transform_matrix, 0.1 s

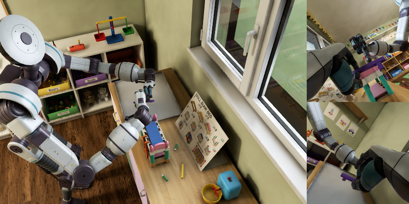R 611 182 259, -8 63 -78, -10 77 63, 40, tips 22 28 153, 33 88 154, 9 88 154. L 662 216 214, 10 -84 -54, -7 53 -84, 2, tips 24 -41 132, 27 -70 135, 9 -56 79. Base. Camera 843 -1106 1564, -8 70 -71, 100 6 -5
right matrix: -0.992 -0.098 -0.076 0.611 -0.123 0.770 0.626 0.182 -0.003 0.631 -0.776 0.259; gripper: 0.040; thumb: 0.022 0.028 0.153; index: 0.033 0.088 0.154; middle: 0.009 0.088 0.154
left matrix: -0.993 -0.074 0.097 0.662 -0.121 0.533 -0.838 0.216 0.011 -0.843 -0.538 0.214; gripper: 0.002; thumb: 0.024 -0.041 0.132; index: 0.027 -0.070 0.135; middle: 0.009 -0.056 0.079
base: 0.000 0.000 0.000

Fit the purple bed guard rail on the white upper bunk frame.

right matrix: -0.993 -0.097 -0.075 0.611 -0.122 0.770 0.627 0.182 -0.003 0.631 -0.776 0.259; thumb: 0.021 0.028 0.153
left matrix: -0.992 -0.077 0.104 0.662 -0.129 0.531 -0.837 0.216 0.009 -0.844 -0.537 0.214; gripper: 0.000; thumb: 0.025 -0.047 0.130; index: 0.028 -0.063 0.132; middle: 0.009 -0.056 0.078
